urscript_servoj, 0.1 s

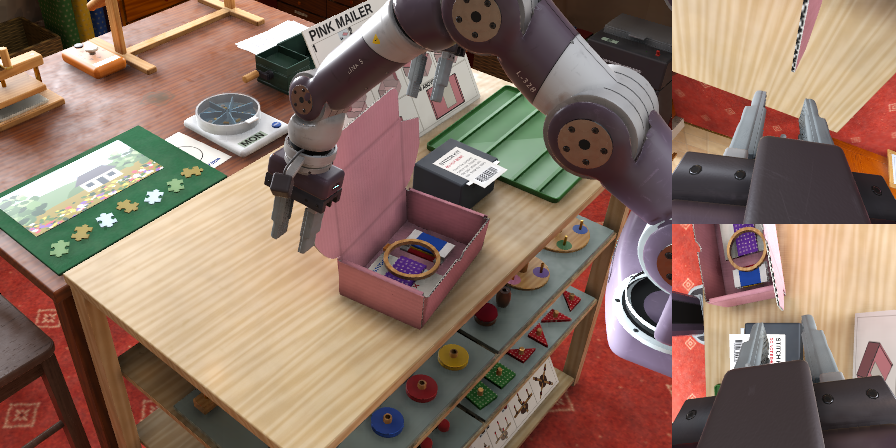R joints 15 43 38 34 -149 -81 69, 559 -202 1017, -8 54 -84, 99 -1 -10, 36. L joints -1 52 -12 96 -15 38 -78, 560 212 987, 13 15 -98, -99 2 -13, 36. Torso joints 757. Base. Camera 64 900 1689, 41 -66 -63, -85 -52 0
servoj([0.2543, 0.7495, 0.6657, 0.5856, -2.6039, -1.4127, 1.1985]) # right
rq_move(157) # right
servoj([-0.0234, 0.9127, -0.2123, 1.6706, -0.2611, 0.6562, -1.3618]) # left
rq_move(157) # left
set_torso([0.757])
set_base([0.000, 0.000, 0.0000])

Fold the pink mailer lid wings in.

servoj([0.2360, 0.7572, 0.6918, 0.5959, -2.5941, -1.3669, 1.1897]) # right
servoj([-0.0568, 0.9171, -0.2114, 1.6594, -0.2643, 0.6683, -1.3275]) # left
set_base([0.000, 0.000, 0.0001])
